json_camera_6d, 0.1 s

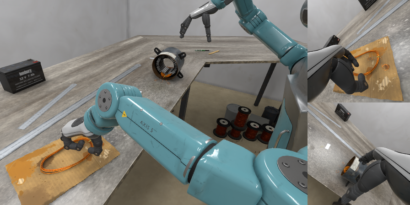R 175 -276 754, -5 84 54, -90 -27 34, 96, tips 15 -12 123, 21 106 124, 4 106 125. L -184 131 471, -11 83 55, 97 20 -12, 13, tips 17 -27 107, 17 -67 108, 7 -43 74. Camera 405, 5 -84 -54
{"right": {"position": [0.175, -0.276, 0.754], "rotation": [-0.436, 0.471, -0.767, -0.899, -0.275, 0.342], "gripper": 0.096, "thumb": [0.015, -0.012, 0.123], "index": [0.021, 0.106, 0.124], "middle": [0.004, 0.106, 0.125]}, "left": {"position": [-0.184, 0.131, 0.471], "rotation": [0.208, -0.519, 0.829, 0.973, 0.201, -0.118], "gripper": 0.013, "thumb": [0.017, -0.027, 0.107], "index": [0.017, -0.067, 0.108], "middle": [0.007, -0.043, 0.074]}}

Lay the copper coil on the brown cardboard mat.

{"right": {"position": [0.175, -0.276, 0.754], "rotation": [-0.436, 0.471, -0.767, -0.899, -0.274, 0.342], "gripper": 0.096, "thumb": [0.015, -0.012, 0.123], "index": [0.021, 0.106, 0.124], "middle": [0.004, 0.106, 0.125]}, "left": {"position": [-0.173, 0.100, 0.449], "rotation": [0.208, -0.519, 0.829, 0.973, 0.200, -0.118], "gripper": 0.018, "thumb": [0.017, -0.024, 0.106], "index": [0.017, -0.070, 0.108], "middle": [0.007, -0.043, 0.074]}}
